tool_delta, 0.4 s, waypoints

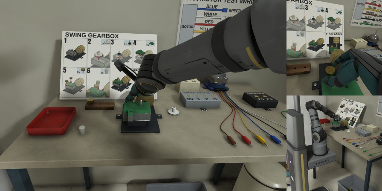R -28 239 497, -53 78 33, 50 -3 87, 21, tips 13 16 104, 13 63 105, 5 36 62. Base. Camera 1179, 2 42 91, 100 -4 0

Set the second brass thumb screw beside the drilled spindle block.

R502500500500500500499t499500500i500500500m500500500 B501501501
